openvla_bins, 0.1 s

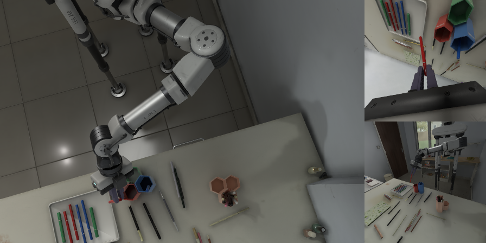R -191 224 1016, 4 78 62, 72 -45 52, 9. Camera 1258, -1 -19 -98

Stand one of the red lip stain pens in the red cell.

132 128 128 130 152 151 0
